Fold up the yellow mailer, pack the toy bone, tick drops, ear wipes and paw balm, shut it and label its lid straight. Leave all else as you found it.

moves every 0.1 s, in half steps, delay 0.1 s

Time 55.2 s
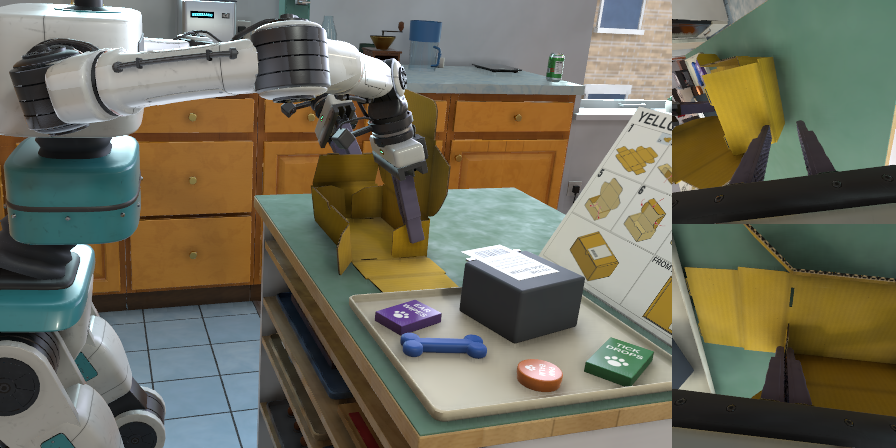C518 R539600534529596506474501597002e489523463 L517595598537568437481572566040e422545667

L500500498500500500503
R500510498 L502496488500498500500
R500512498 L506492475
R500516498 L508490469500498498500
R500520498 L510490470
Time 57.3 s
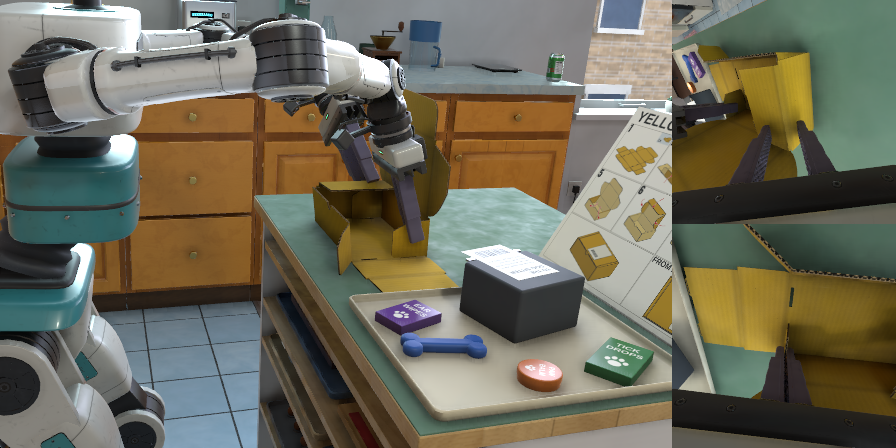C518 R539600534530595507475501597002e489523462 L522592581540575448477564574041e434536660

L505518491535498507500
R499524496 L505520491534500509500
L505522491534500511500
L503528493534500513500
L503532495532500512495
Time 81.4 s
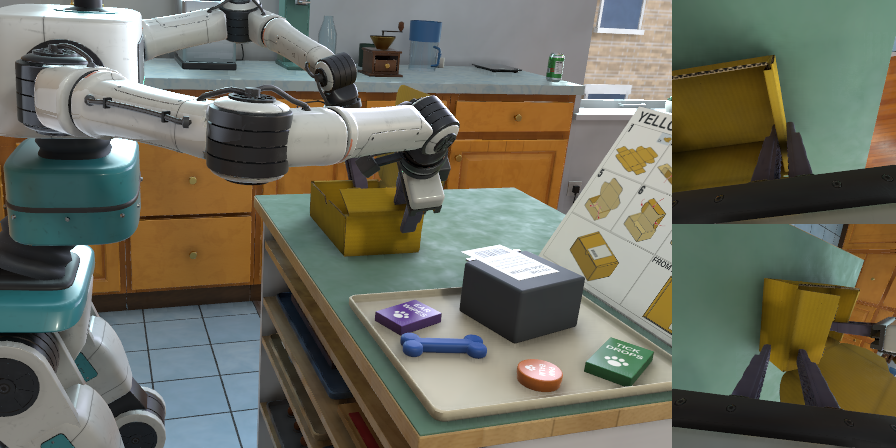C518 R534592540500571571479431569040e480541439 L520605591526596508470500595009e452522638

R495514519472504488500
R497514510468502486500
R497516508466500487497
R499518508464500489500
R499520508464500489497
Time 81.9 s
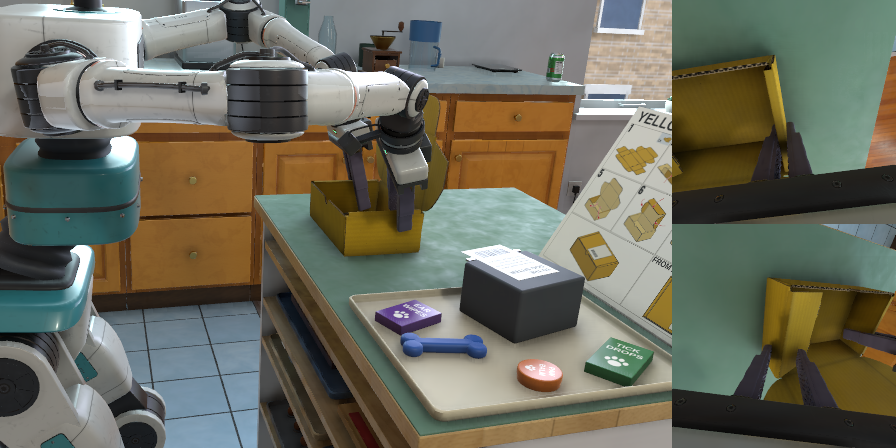C518 R533594543512587548473456586039e484532446 L520605591526596508470500595009e452522638

R499524506466500489500e516464558
R497528505466500491497 L498510498498500502500
R498532502469500492500
R498536502473500492494
R500540500477500493495
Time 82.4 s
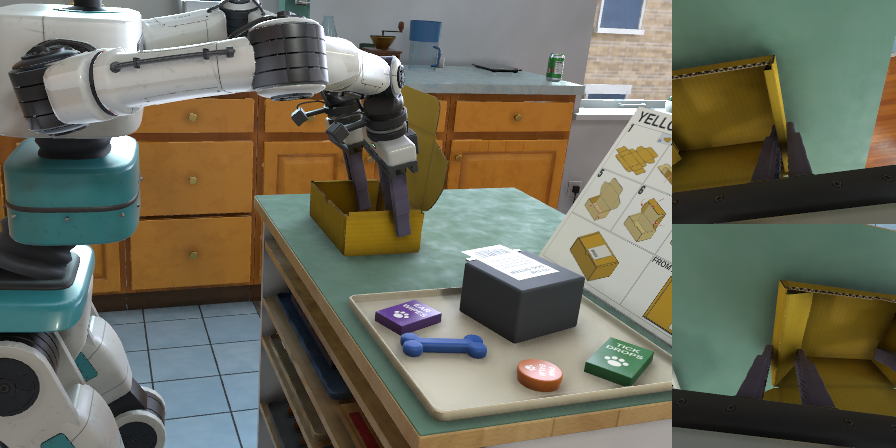C518 R533600543522596518471489595031e489523462 L520605591525596508470500595009e452522638

R500538500481500497490 L500510498
R499530496490500499487
R501522490496500501476
R504516487
R501514492
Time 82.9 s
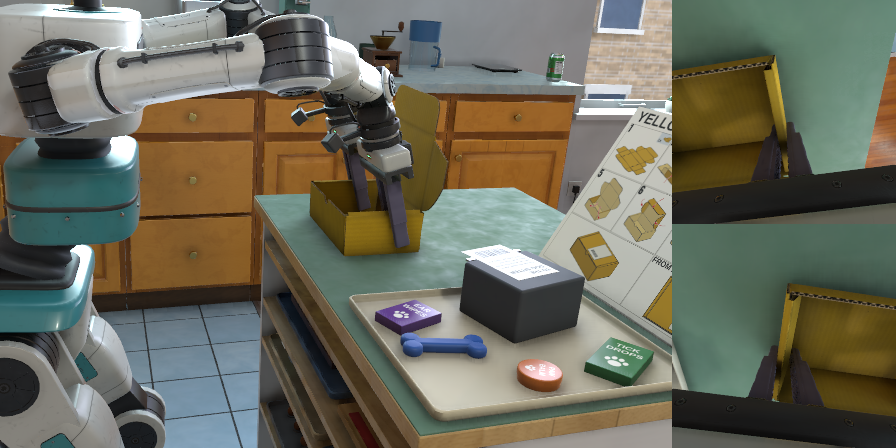C518 R534605541525597507471501596013e490522469 L520605591525596508470500595009e452522638

R500512498
hold
hold
hold
hold
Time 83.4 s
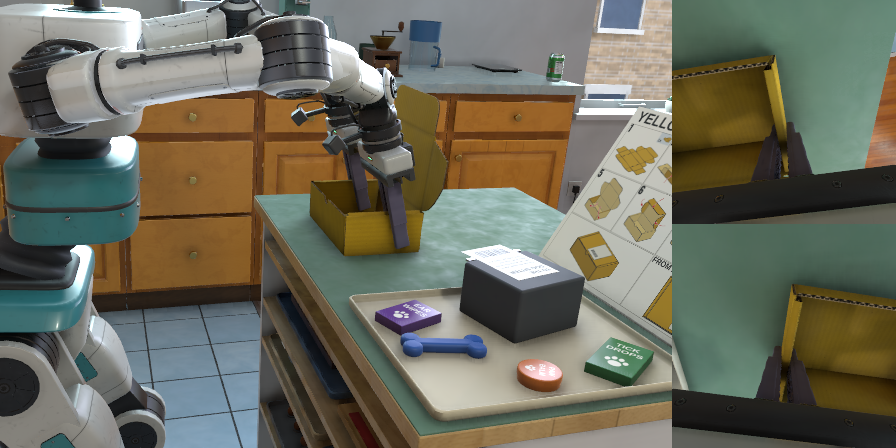C518 R534605540525597508470500596009e490523467 L520605591525596508470500595009e452522638

hold
hold
hold
hold
L502502500500500500500
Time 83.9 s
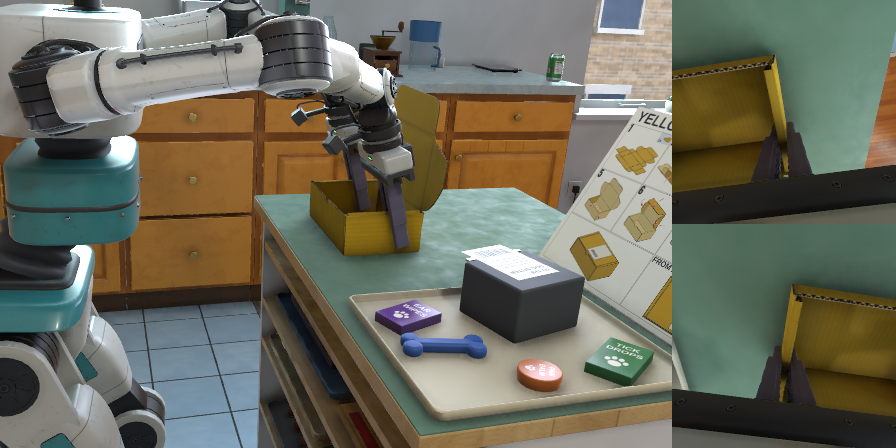C518 R534605540525597508470500596009e490523468 L520605591525596508470500595009e452522638

hold
hold
hold
hold
hold
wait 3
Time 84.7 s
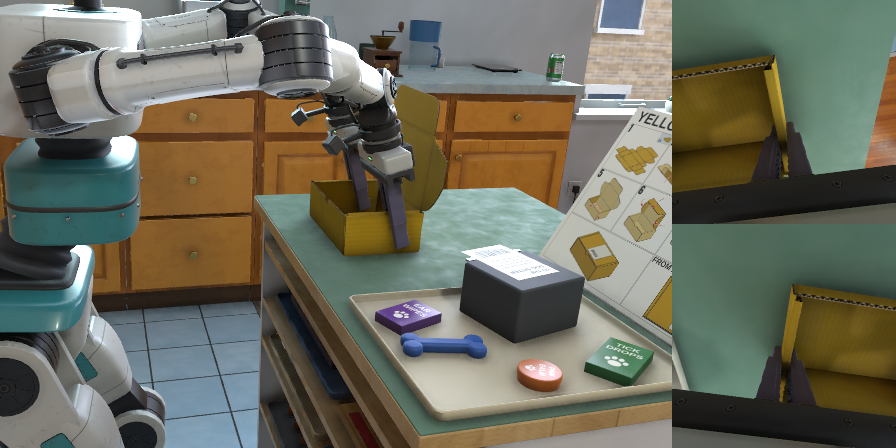C518 R534605540525597507470500596009e490523468 L520605591525596508470500595009e452522638

L502502500500500500506
hold
hold
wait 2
L500500502
L500500500500500500511
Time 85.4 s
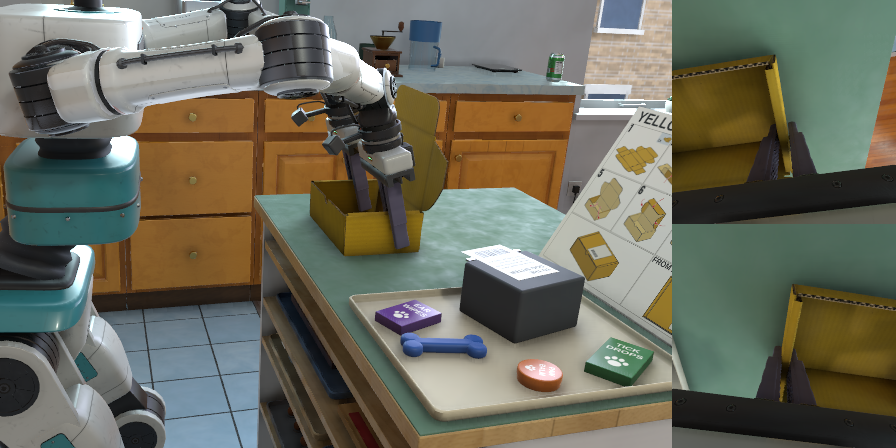C518 R534605540525597507470500596009e490523468 L520605591525596508470500595015e452522638

L500504498
L495498497498500502500
L489472495
L487446494500500500500
L484436490499502496500
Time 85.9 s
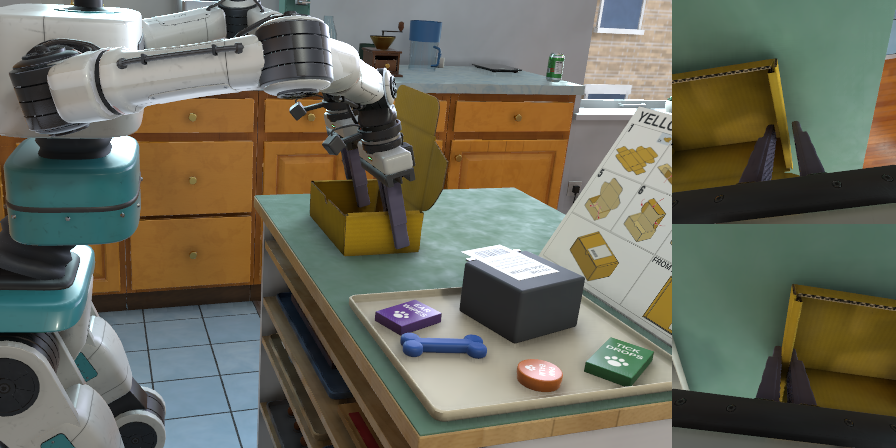C518 R534605540525597507470500596009e490523467 L518601590525597507470501595026e452521639

L483438478499506492496
L484452456496514484500
L485468436494522475488
L485478407491530465500
L486486403490532461494
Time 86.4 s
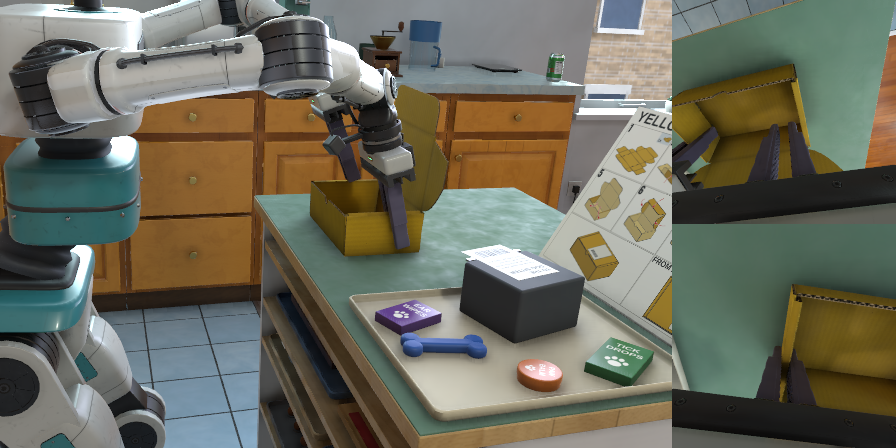C518 R534605540525597508470500596009e490523467 L513588578541591500483507598014e448514641

L484490399490534459500
L484490399490536459494e509508493
L488490403488536461500e514516488
L497494409489534467500
L513502419490532473500
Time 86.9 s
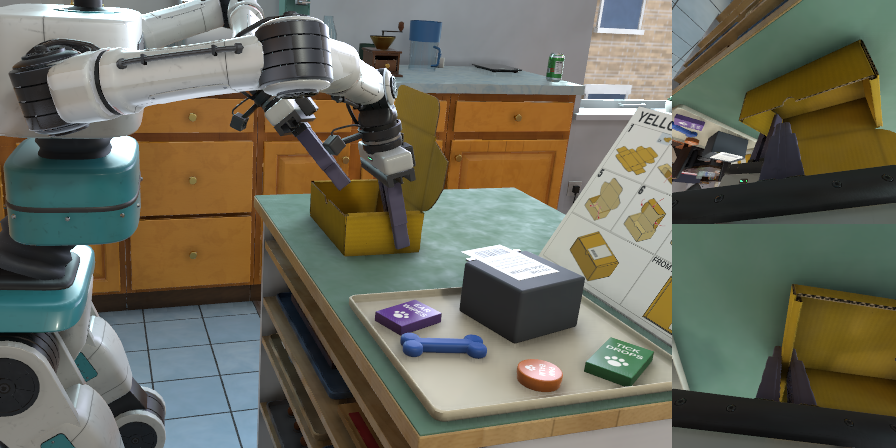C518 R534605540525597507470500596009e490523467 L509585551567570475520516597000e449515640

L527510432491530479500
L534514443492528485500
L532518455492524489500
L521524475495514493500
L509526495
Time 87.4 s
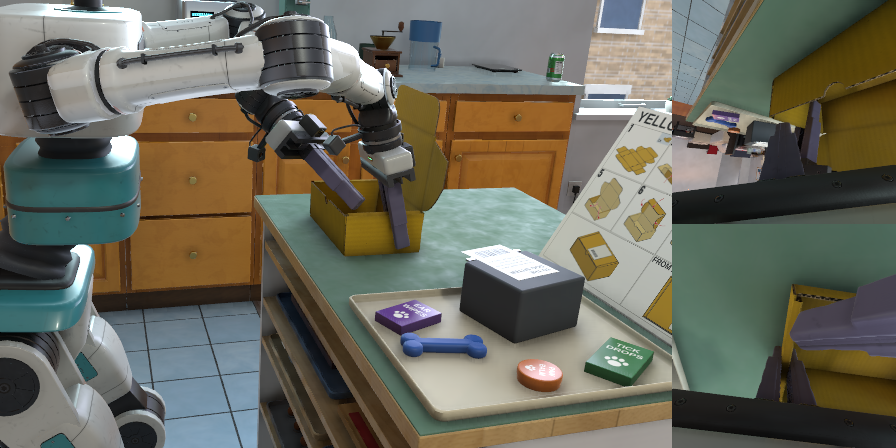C518 R534605540525597507470500596009e490523467 L516588535568556453546518587000e454526637

L503526504500502500500
L503534506
L501544508
L501552510
L501560510
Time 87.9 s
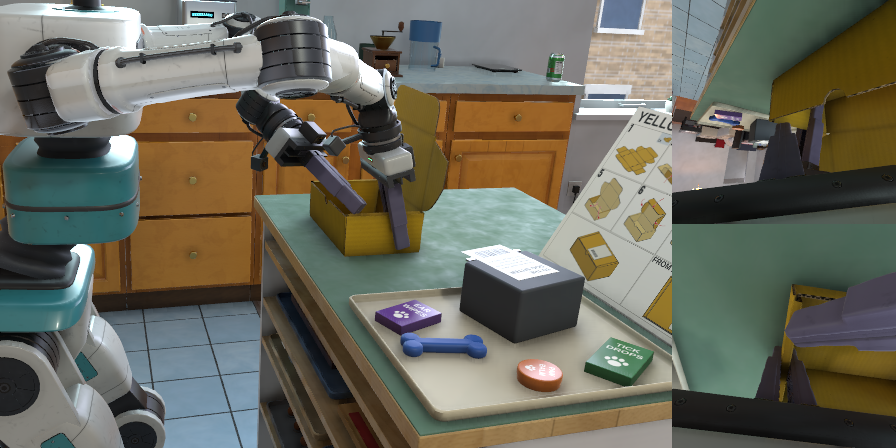C518 R534606540525597507470501595010e490523468 L516589535569552450548518586000e454531638

L501562510
L501562510
hold
hold
hold
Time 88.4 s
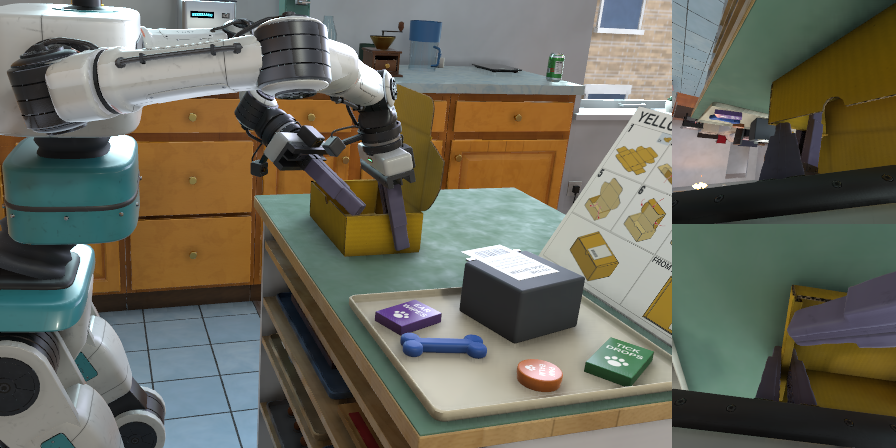C518 R534606540525597507470501595009e490523468 L516590535570550449549518585000e454535640

R498504502500500502506 L503540506
R498504502500500502517 L503522504
L502502502e507456479
R498500502500500500519 L501486506505496509500e502454486
R494486501 L490476526506488511500
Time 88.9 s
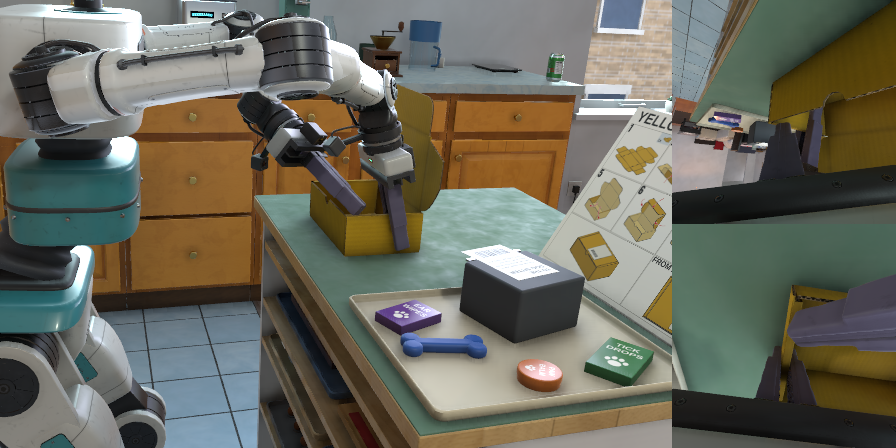C518 R534606540525597507470500595012e490523468 L516589535568555451547518586000e454530638

R492468499 L475474550506482515500
R489456495 L467480565505478518500
R489454495 L464486570505476520500
R489458492500502502500 L464488570505476520500
R492458485 L467488565505478520500
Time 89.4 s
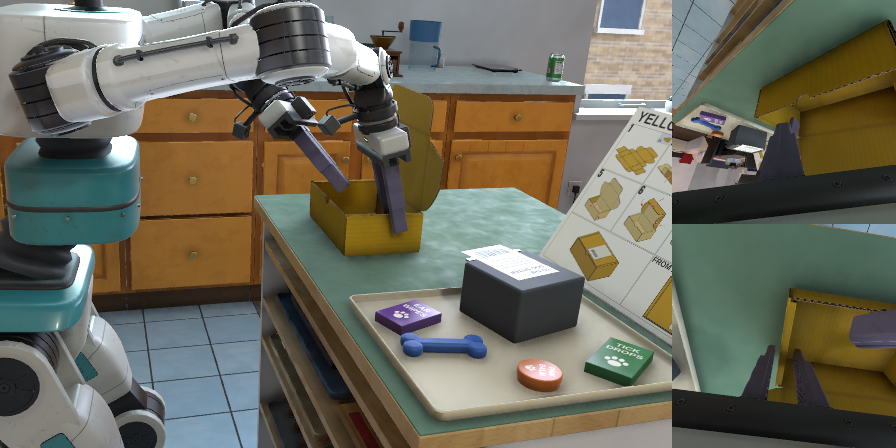C518 R531596540525597507470500595028e488519466 L508584550566566466528520594000e448519643

R494464471500502502500 L471490555502482516500e468466519
R499472452498502502504 L478492542502486512500e475474512
R504482429499504504500 L487496524503492508500
R510490412499506506506 L494498515503496506500
R512494399499508506500 L498498512501496504500
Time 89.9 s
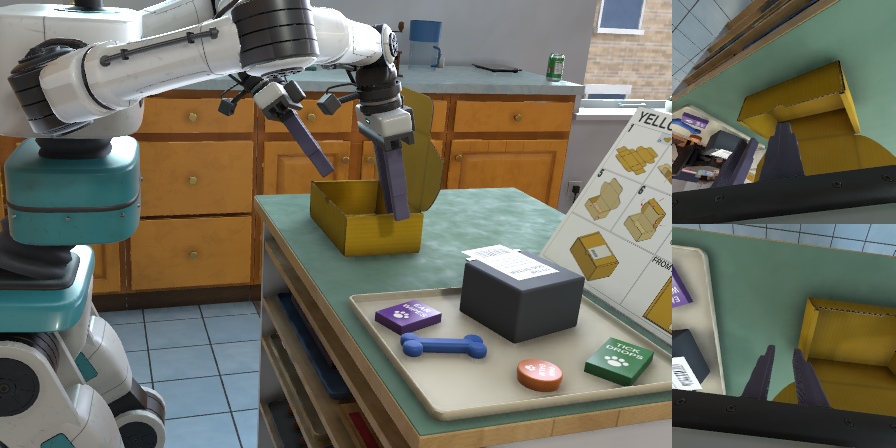C518 R531588527523597507473500596028e485516456 L502581561562574475514521597000e441512648

R511496395497508507508e470504434 L494498515499496504510
R513496395497508507500e467502438 L489496524499496508507
R515494395497508507503 L483494537500494512510
R515494395499508504500 L479492553498490516500
R515494395499508504500 L473490566497488521507
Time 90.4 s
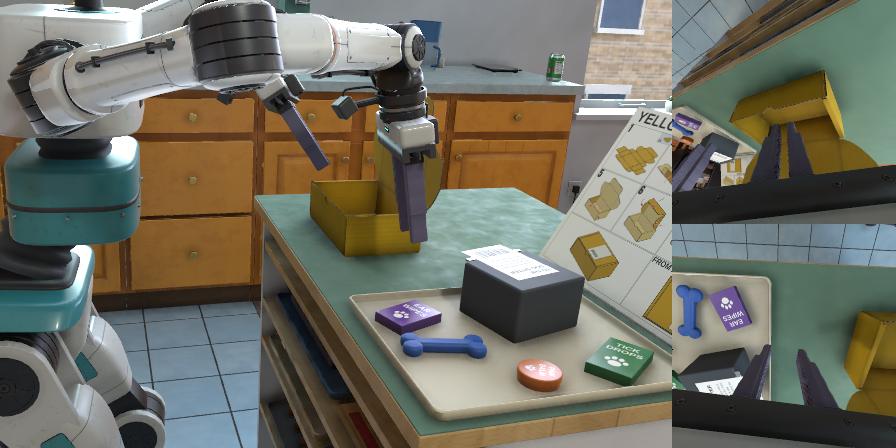C518 R534587498518598504480500598040e477518438 L499580568558579478508522597010e437510652

R515494395497508507500 L468486573497486525500
R515494395497508507505 L465486578497484525511
R515496395499508504500e473506469 L463486580498484527500
R515496395499508504503 L463484582498486527507e444506530
R516494397497508507500 L463484582498486527500e447506526
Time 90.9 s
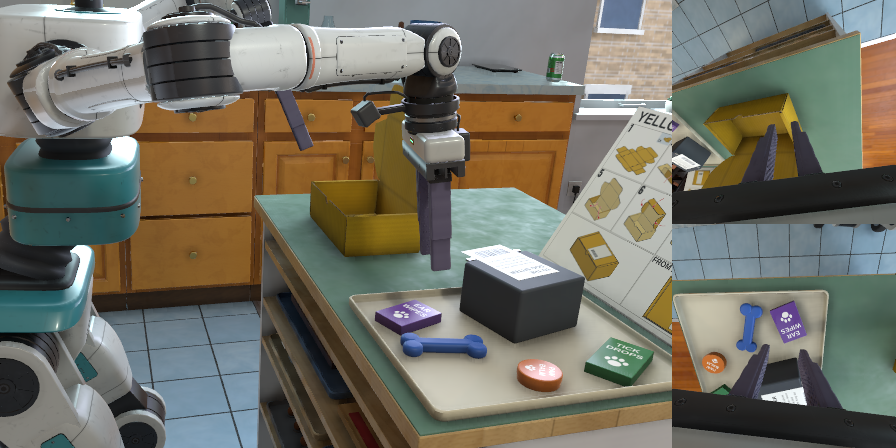C518 R538585469513599502487499599048e468521426 L490576589541589482489525596030e421512663

R514496403497508505500 L467486578497486525500
R510498440498506502500 L479492548498490516500
R503500479 L492498517
R502500498498500500500
hold
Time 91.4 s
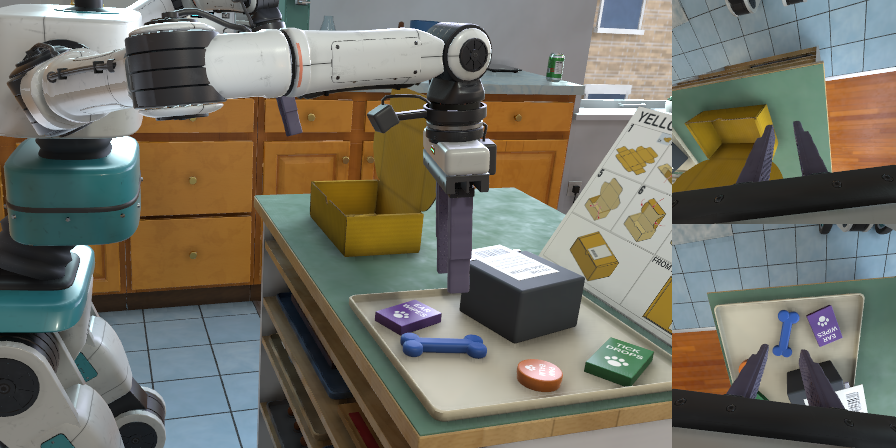C518 R541584453510599501492500600048e465523423 L484573602530594482478525594030e412514668

hold
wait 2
L500498500
R500498502 L498496498
hold
hold
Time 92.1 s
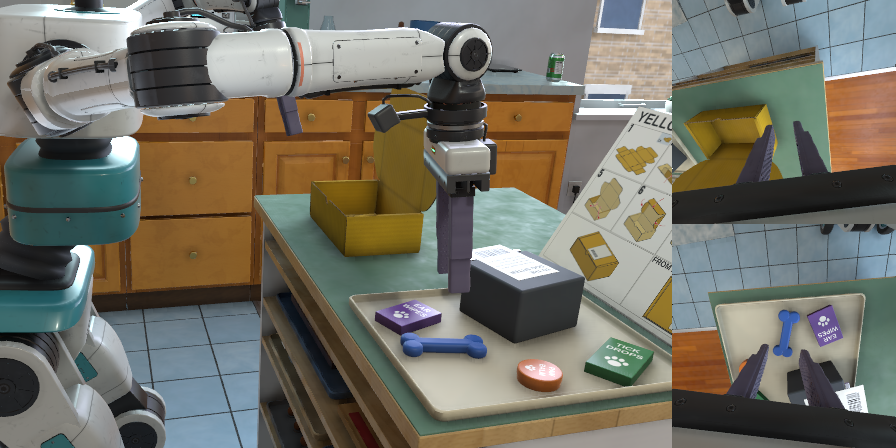C518 R541584453510599500492500600048e465523423 L484573602530594483478524594030e412514667

hold
R500532500
R498562500500502500500
R498572500500504500500
R498566502
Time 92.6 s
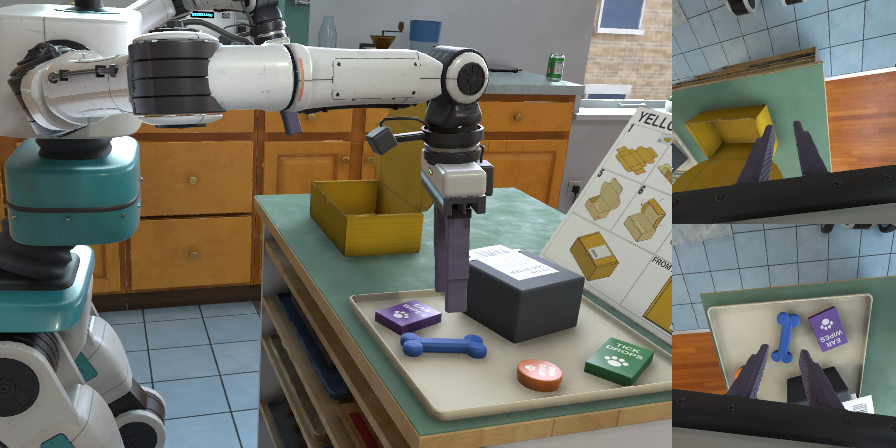C518 R541593453510600500493500600048e465525423 L484573602530594483478524594030e412514667

R498556500
R500548500
R500538500
R500528500
R500514500
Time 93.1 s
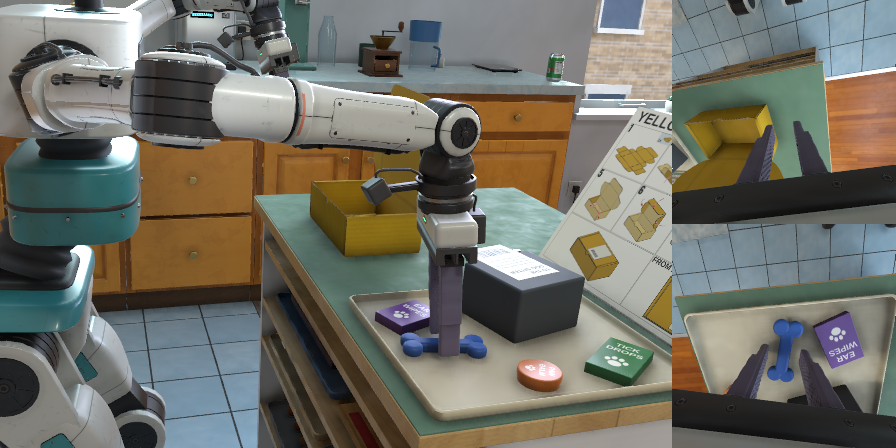C518 R540606453510600500494500600048e466529422 L484573602530594483478524594030e412514667

hold
R500500500
R500500500500500500495
hold
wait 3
R500500500500500500495
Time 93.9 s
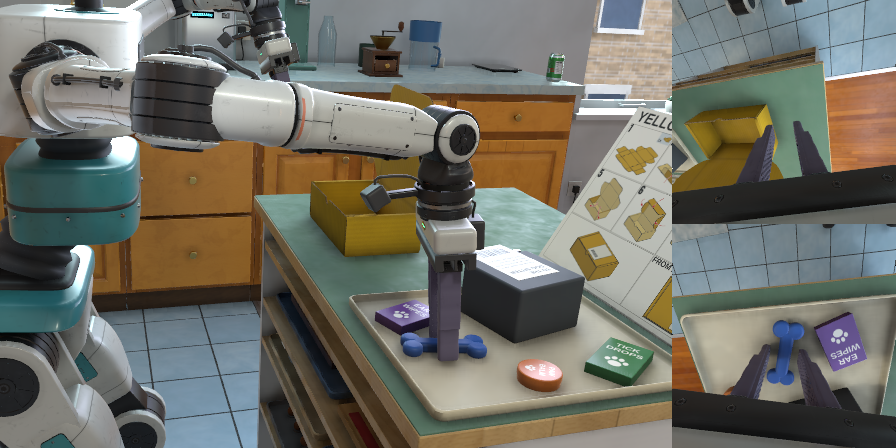C518 R540607453510599500494500600043e466530422 L484573602530594483478524594030e412514667

hold
R500500500500500500495
hold
R500500500500500500495
hold
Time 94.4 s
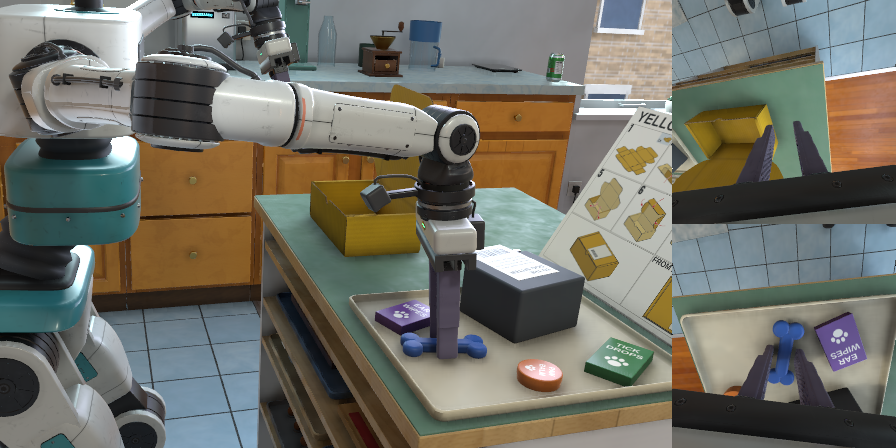C518 R540607453510599500494500600033e466530422 L484573602530594483478524594030e412514667

hold
R500500500500500500495
hold
R500500500500500500495
hold
